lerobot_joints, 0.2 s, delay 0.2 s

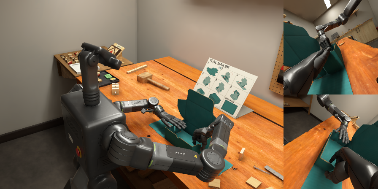R joints 68 28 -68 68 102 -75 -56, 512 -96 53, -11 0 -99, 0 100 0, 17, tips 15 24 124, 15 70 125, 7 43 71, -10 41 62, -22 40 56. L joints 41 32 -40 67 117 -69 -77, 498 116 12, -4 -56 -83, -18 82 -55, 30, tips 56 -104 74, 27 -144 97, 4 -154 102, -18 -145 97, -40 -123 85. Torso joints 347. Base. Camera -318 -867 934, 47 75 -46, 85 -53 0
{"right_j1.pos": 68.3, "right_j2.pos": 28.4, "right_j3.pos": -68.4, "right_j4.pos": 68.1, "right_j5.pos": 102.0, "right_j6.pos": -75.4, "right_j7.pos": -56.2, "right_grip.pos": 18, "right_thumb_x.pos": 15.2, "right_thumb_y.pos": 24.5, "right_thumb_z.pos": 124.2, "right_index_x.pos": 14.9, "right_index_y.pos": 69.7, "right_index_z.pos": 125.3, "right_middle_x.pos": 6.5, "right_middle_y.pos": 43.3, "right_middle_z.pos": 71.0, "right_ring_x.pos": -10.1, "right_ring_y.pos": 40.6, "right_ring_z.pos": 62.1, "right_little_x.pos": -22.2, "right_little_y.pos": 39.9, "right_little_z.pos": 56.2, "left_j1.pos": 40.9, "left_j2.pos": 32.3, "left_j3.pos": -40.2, "left_j4.pos": 66.8, "left_j5.pos": 117.1, "left_j6.pos": -68.8, "left_j7.pos": -76.8, "left_grip.pos": 31, "left_thumb_x.pos": 56.1, "left_thumb_y.pos": -103.7, "left_thumb_z.pos": 74.5, "left_index_x.pos": 26.6, "left_index_y.pos": -143.6, "left_index_z.pos": 96.9, "left_middle_x.pos": 4.5, "left_middle_y.pos": -153.5, "left_middle_z.pos": 101.8, "left_ring_x.pos": -17.7, "left_ring_y.pos": -144.8, "left_ring_z.pos": 97.3, "left_little_x.pos": -40.1, "left_little_y.pos": -123.3, "left_little_z.pos": 84.6, "t1.pos": 346.6, "forward.pos": 0.0, "left.pos": 0.0, "turn_left.pos": 0.0}

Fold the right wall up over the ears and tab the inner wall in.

{"right_j1.pos": 69.3, "right_j2.pos": 28.5, "right_j3.pos": -68.0, "right_j4.pos": 68.8, "right_j5.pos": 102.2, "right_j6.pos": -76.3, "right_j7.pos": -55.1, "right_grip.pos": 18, "right_thumb_x.pos": 15.3, "right_thumb_y.pos": 24.1, "right_thumb_z.pos": 124.2, "right_index_x.pos": 14.8, "right_index_y.pos": 69.5, "right_index_z.pos": 125.3, "right_middle_x.pos": 5.7, "right_middle_y.pos": 43.6, "right_middle_z.pos": 73.4, "right_ring_x.pos": -10.1, "right_ring_y.pos": 40.6, "right_ring_z.pos": 64.9, "right_little_x.pos": -21.2, "right_little_y.pos": 38.9, "right_little_z.pos": 59.2, "left_j1.pos": 40.9, "left_j2.pos": 31.9, "left_j3.pos": -40.6, "left_j4.pos": 65.8, "left_j5.pos": 116.8, "left_j6.pos": -69.0, "left_j7.pos": -76.8, "left_grip.pos": 32, "left_thumb_x.pos": 55.0, "left_thumb_y.pos": -102.8, "left_thumb_z.pos": 76.0, "left_index_x.pos": 26.9, "left_index_y.pos": -143.0, "left_index_z.pos": 96.6, "left_middle_x.pos": 4.5, "left_middle_y.pos": -152.8, "left_middle_z.pos": 102.3, "left_ring_x.pos": -17.6, "left_ring_y.pos": -144.6, "left_ring_z.pos": 97.4, "left_little_x.pos": -40.1, "left_little_y.pos": -120.3, "left_little_z.pos": 87.6, "t1.pos": 346.4, "forward.pos": 0.0, "left.pos": 0.2, "turn_left.pos": 0.0}
